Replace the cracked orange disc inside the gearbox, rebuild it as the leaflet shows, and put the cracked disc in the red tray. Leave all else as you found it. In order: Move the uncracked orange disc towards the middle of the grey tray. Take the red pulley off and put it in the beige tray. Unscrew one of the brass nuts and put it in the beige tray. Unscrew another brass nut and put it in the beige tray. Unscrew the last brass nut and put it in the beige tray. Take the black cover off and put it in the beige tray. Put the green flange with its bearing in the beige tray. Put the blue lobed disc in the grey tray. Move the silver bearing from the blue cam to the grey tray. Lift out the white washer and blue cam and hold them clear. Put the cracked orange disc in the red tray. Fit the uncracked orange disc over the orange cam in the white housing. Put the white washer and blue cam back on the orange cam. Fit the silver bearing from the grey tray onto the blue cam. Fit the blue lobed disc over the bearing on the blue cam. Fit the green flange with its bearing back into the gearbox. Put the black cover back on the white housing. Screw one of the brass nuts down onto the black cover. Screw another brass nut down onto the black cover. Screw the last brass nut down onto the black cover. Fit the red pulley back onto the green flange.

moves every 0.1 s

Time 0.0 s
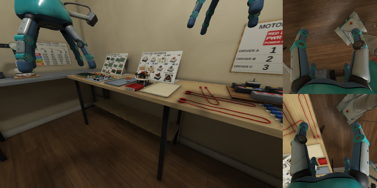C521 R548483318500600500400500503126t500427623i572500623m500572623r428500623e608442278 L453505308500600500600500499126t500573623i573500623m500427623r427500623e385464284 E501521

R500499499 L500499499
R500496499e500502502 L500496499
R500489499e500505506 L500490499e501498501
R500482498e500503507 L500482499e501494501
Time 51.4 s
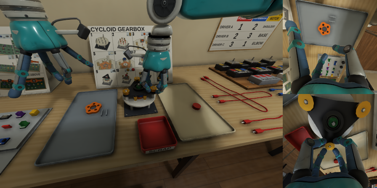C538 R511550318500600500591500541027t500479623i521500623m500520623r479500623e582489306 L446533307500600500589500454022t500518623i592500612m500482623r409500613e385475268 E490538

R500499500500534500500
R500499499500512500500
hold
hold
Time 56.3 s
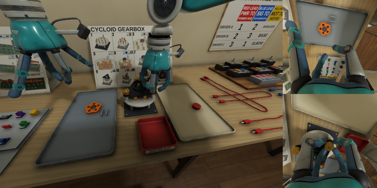C538 R511550318500600500460500409026t500479623i520500623m500519622r480500623e580477308 L446533307500600500589500454022t500518623i592500612m500482623r409500613e385475268 E490538

R500498499500559501500
R500499499500558500500
R500499499500558500500
R500499500500558500500e500502500
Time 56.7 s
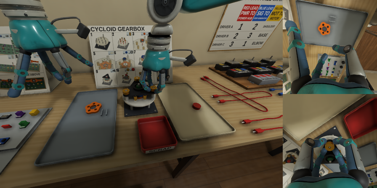C538 R510550318500600501404500474026t500479623i520500623m500519622r480500623e581479308 L446533307500600500589500454022t500518623i592500612m500482623r409500613e385475268 E490538

R501498500500559500500
R501498499500559500500
R500499499500558501500
R500499499500558501500m500498499
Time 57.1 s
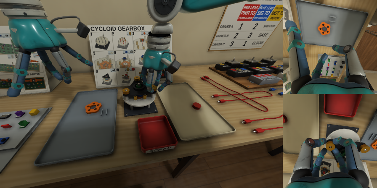C538 R511550318500600501418499558027t500479623i520500623m500519623r481500623e582481308 L446533307500600500589500454022t500518623i592500612m500482623r409500613e385475268 E490538

R501499499500559500500
R500498499500559500500m500498499
R500499499500558500500e500504499
R500499499500558501500
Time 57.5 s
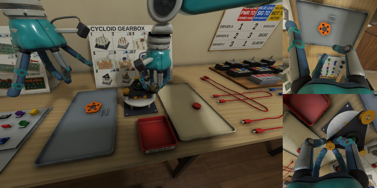C538 R511550318500600500493500600026t500479623i520500623m500519622r481500623e582484307 L446533307500600500589500454022t500518623i592500612m500482623r409500613e385475268 E490538

R500498499500559501500
R500499499500559500500
R500499499500558500500m500500501
R500498499500558501500e500505499
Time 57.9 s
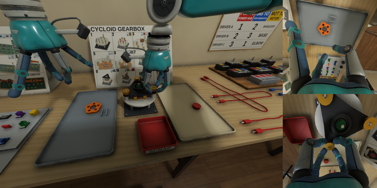C538 R511550318500600500573500568025t500479623i520500623m500518622r481500623e582488306 L446533307500600500589500454022t500518623i592500612m500482623r409500613e385475268 E490538

R500498499500554501500i501500500m500501500r499500500
R500498499500534500500m500501500
R500499499m500502500
R501499500501502500500
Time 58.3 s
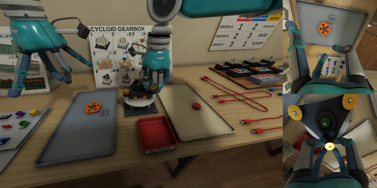C538 R510550318500600500597500523026t500479623i521500623m500519622r480500623e582489306 L446533307500600500589500454022t500518623i592500612m500482623r409500613e385475268 E490538

Rt500499500
R500499499500500500500m500501500r499500500
hold
R500498499t500504500i496500500m500497500r503500500
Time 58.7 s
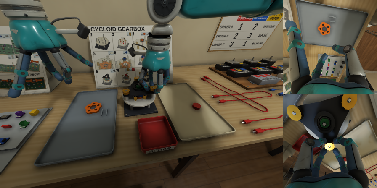C538 R511550318500600501598500522028t500479623i521500623m500520623r479500623e582489306 L446533307500600500589500454022t500518623i592500612m500482623r409500613e385475268 E490538

R501498499500498500500i495500500
R500498499500493500500t500505500m500496500
R500499499500475500500t500499500m500496501r504500501
R501499499500456500500t500499500i500500499m500496501
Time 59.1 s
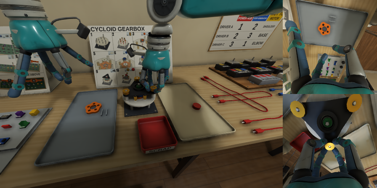C538 R511550318500600500592500539023t500481624i518500624m500518623r482500623e582488306 L446533307500600500589500454022t500518623i592500612m500482623r409500613e385475268 E490538

R501498499500446499500t500502499i497500499m500499499r501500499
R500498499500442499500t500509497i489500496m500493496r507500496e499491502
R499499499500442500500t500514494i482500491m500486492r514500492
R500499499500442500500t500515492i478500488m500481489r517500490
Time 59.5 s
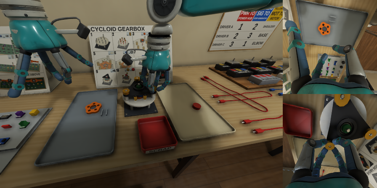C538 R511550318500600500542500591021t500482623i518500624m500516623r484500623e582485307 L446533307500600500589500454022t500518623i592500612m500482623r409500613e385475268 E490538

R500498498500441500500t500514493e498491502
R500498498500441500500t500510495i484500492m500488494r510500495
R500498498500441500500t500511495i483500492m501486493r512500495
R501498498500441500500t500512494i481499490m501484492r514499493
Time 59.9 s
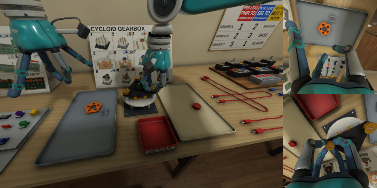C538 R510550318500600500447499585020t500483623i518500623m500516623r484500622e582482307 L446533307500600500589500454022t500518623i592500612m500482623r409500613e385475268 E490538

R501498498500441499500t500514493i479499488m501482490r516499491e499492501
R501498498500442499500m501482489
R501498498500441500500m501481489
R502498498500441500500m501481489
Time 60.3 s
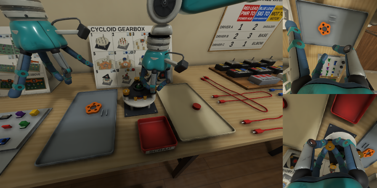C538 R510550318500600500401500512019t500484623i517500623m500516623r484500622e581480308 L446533307500600500589500454022t500518623i592500612m500482623r409500613e385475268 E490538

R502498498501441499500e499493501
R502498498501441499500i480500490m501481490
R502498499500441499500
R502498499500442500500m501481490r517500491
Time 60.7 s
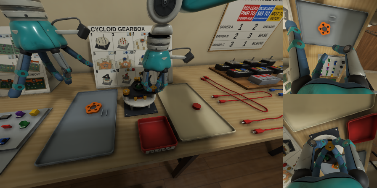C538 R510550318500600500428500431019t500484623i516500623m500516623r484500622e581478308 L446533307500600500589500454022t500518623i592500612m500482623r409500613e385475268 E490538

R502498499500442500500m501481490e499493501
R502498499500442499500m501481489
R502498499501442499500m501482489
R502498499500441500500m501482489
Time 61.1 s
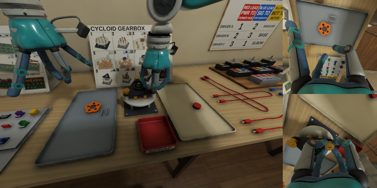C538 R510550318500600501507501400019t500483623i516500623m500516622r484500622e580475308 L446533307500600500589500454022t500518623i592500612m500482623r409500613e385475268 E490538

R502498499500441500500t500513493m501482490e500495500
R502498499500442500500
R501498499501442500500
R501498500501445500500m501483491
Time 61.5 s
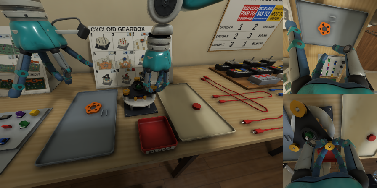C538 R510550318500600500582501443019t500483623i516500623m500515622r484500622e580474308 L446533307500600500589500454022t500518623i592500612m500482623r409500613e385475268 E490538

R501498499500465499500
Rt500512494i484499491m501486492r515499492
Rt500513493i482499490m501484491r516499491
Rt500512494i483499491m501486493r514499493
Rt500508497i489499495m501491496r509499496
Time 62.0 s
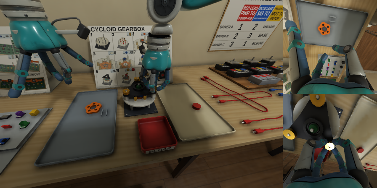C538 R510550318500600500595500470020t500482623i517500623m500515622r484500622e580474309 L446533307500600500589500454022t500518623i592500612m500482623r409500613e385475268 E490538

R501498499500501500500t500503499i496500499m500497499r503500499
R501498499500506500500t500499500i501500500m500501500r499500500
R501499499500524500500t500498500i502500500m500502500r498500500e501498500
R501499500500543500500t500498499i502500499m500503499r498500499
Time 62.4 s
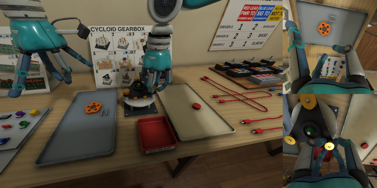C538 R511550318500600500589500455023t500480624i519500624m500517623r482500623e580474309 L446533307500600500589500454022t500518623i592500612m500482623r409500613e385475268 E490538

R500498500500553500500m500502500r498500500
R500499499500556500500
R500499499501556500500i501500500
R499498499501556500500
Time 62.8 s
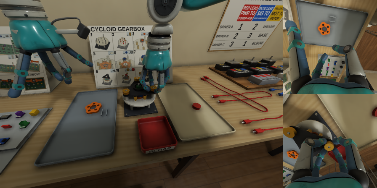C538 R511550318500600501528500404026t500479623i520500623m500519622r480500623e580475308 L446533307500600500589500454022t500518623i592500612m500482623r409500613e385475268 E490538

R500498499500556501500e500501500
R500499499500556501500
R500499499500556500500i501500500m500501500
R500499499500556500500
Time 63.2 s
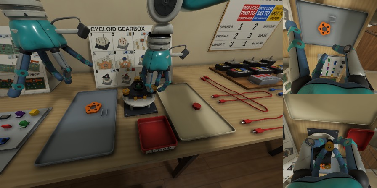C538 R511550318500600501438501421027t500479623i520500623m500519623r480500623e581476308 L446533307500600500589500454022t500518623i592500612m500482623r409500613e385475268 E490538

R500498500500556500500
R500498499500556501500
R500499499500556501500e502504499
R501499499500556500500
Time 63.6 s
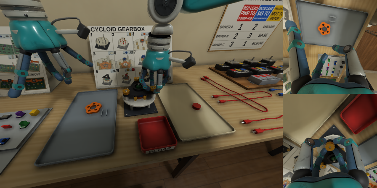C538 R511550318500600501400500494027t500479623i521500623m500520623r480500623e581479308 L446533307500600500589500454022t500518623i592500612m500482623r409500613e385475268 E490538

R500498499500556500500m500501500
R500499499500556500500
R500499499500557500500e500502500
R500499499500556501500r499500500
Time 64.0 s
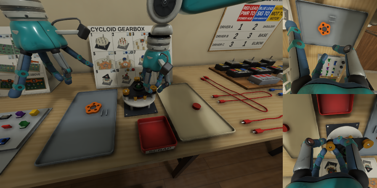C538 R511550318500600501423500564028t500479623i521500623m500521623r480500623e581481308 L446533307500600500589500454022t500518623i592500612m500482623r409500613e385475268 E490538

R500498499500556501500
R501498499500552500500
R500498500500533500500
hold
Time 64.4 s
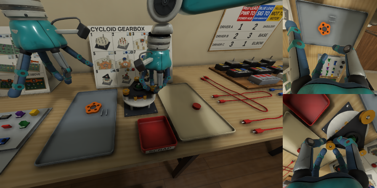C538 R511550318500600500484500599028t500479623i521500623m500521623r479500623e582483307 L446533307500600500589500454022t500518623i592500612m500482623r409500613e385475268 E490538

hold
hold
R500499499500498500500t500504500i496500500m500496500r504500500
R500499499500494500500
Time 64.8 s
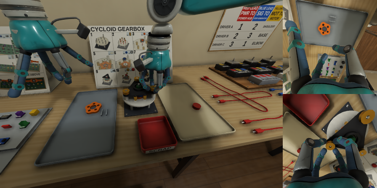C538 R511550318500600500481500598025t500481623i520500623m500519623r480500623e582483307 L446533307500600500589500454022t500518623i592500612m500482623r409500613e385475268 E490538

R500498499500476500500t500504500i495500500r504500500
R500498499500458500500t500504500i501500500m500501500r504500500
R501499499500449500500t500499500i501500500m500501500r504500500e499493501
R501499499500445500500t500502499i495500498m500496499r503500499
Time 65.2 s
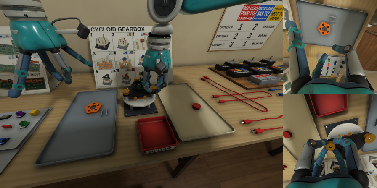C538 R511550318500600500427500568024t500483623i520500624m500520623r483500623e582482308 L446533307500600500589500454022t500518623i592500612m500482623r409500613e385475268 E490538

R500498499500444500500t500506497i488500495m500488496r509500495
R500499499501444500500t500511494i481500491m500482491r516500491
R500499499501444500500t500509496i485500493m500485493r513500493
R500498499500444499500m500486493e499493501
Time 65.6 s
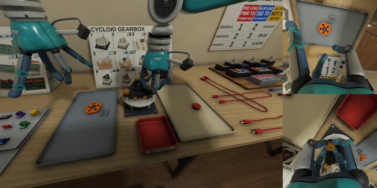C538 R511550318500600501400500490020t500485622i517500623m500518623r484500623e581480308 L446533307500600500589500454022t500518623i592500612m500482623r409500613e385475268 E490538

R500498499500445499500t500507497
R501498498500444500500t500509495i485500492m500484492r515500492
R501498498500444500500e499493501
R501498498500444500500t500510495i484500492r516500492
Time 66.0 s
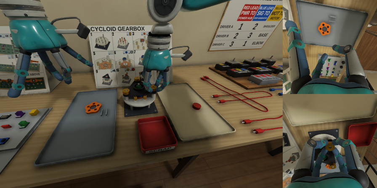C538 R510550318500600500441500419020t500485622i516500622m500518623r483500623e581476308 L446533307500600500589500454022t500518623i592500612m500482623r409500613e385475268 E490538

R501498498500444499500t500511494i483500491m499482490r518500490
R501498498500444499500i482500491m499481490r519500490
R501498498500444500500m499481490
R502498498500445500500t500512494m499482490e501495500
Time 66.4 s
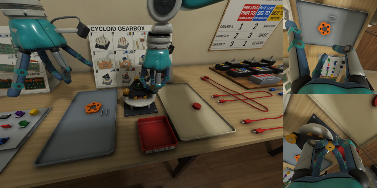C538 R510550318500600500520500402019t500484622i516500623m500517622r484500623e580476308 L446533307500600500589500454022t500518623i592500612m500482623r409500613e385475268 E490538

R502498498501444500500
R502498498501444500500
R502498498500444499500m499482491
R502498498500448499500i482500490m499483491e499496500
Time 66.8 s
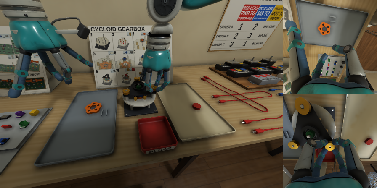C538 R510550318500600501587500450019t500484622i516500623m500517622r484500623e580474308 L446533307500600500589500454022t500518623i592500612m500482623r409500613e385475268 E490538

R502497499500468500500m499483491
R502496499500489500500m498483491
Rm498483491
R502495499m498483491
Rm498483491r518499490
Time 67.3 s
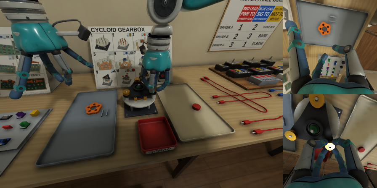C538 R510550318499600500594501467019t500484623i517500623m500517622r484500623e580474308 L446534307500600500589500454022t500518623i592500612m500482623r409500613e385476268 E490538

Ri481499490m498483491r518499490
Ri482499490m498483491r518499490
Ri482499490m498483491r518499490
Rt500510495i486499493m498487494r514499493
R502495499500502500500t500503498i495500498m499495498r505500498
R502495499500506500500t500499500i501500500m500501500r499500500
R502496499500523499500t500498500i502500500m500502500r498500500
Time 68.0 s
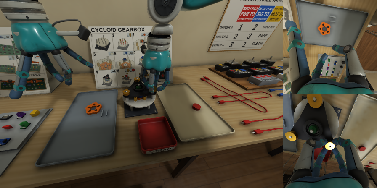C538 R510550318500600500591500460023t500482623i518500623m500517623r482500623e580474308 L446534307500600500589500454022t500518623i592500612m500482623r409500613e385476268 E490538

R501497499500540499500t500498500i502500500m500503500r498500500
R501499499500548500500m500502500e502502500
R501499500501551500500m500501500
R500499500500552500500
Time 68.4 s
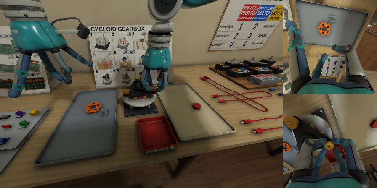C538 R511549318500600501541500409026t500480623i520500623m500519623r480500623e580474308 L446533307500600500589500454022t500518623i592500612m500482623r409500613e385475268 E490538

R499499499500552501500r500500499
R500499499500552500500e500501500
R501499499500552500500
R500499499500552500500
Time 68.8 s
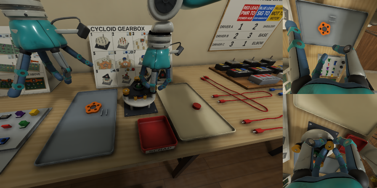C538 R511549318500600501465500406026t500480623i520500623m500519623r480500623e581475308 L446533307500600500589500454022t500518623i592500612m500482623r409500613e385475268 E490538

R500499499500552500500
R500499499500552500500
R500500499500552500500
R500499499500551500500e499501500
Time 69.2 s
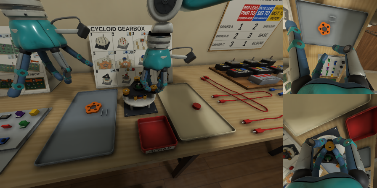C538 R511549318500600500413500450026t500480623i520500623m500520623r480500623e581478308 L446533307500600500589500454022t500518623i592500612m500482623r409500613e385475268 E490538

R500499499500552500500
R500499500500552501500
R501499499500548501500
R501499499500530500500i501500500
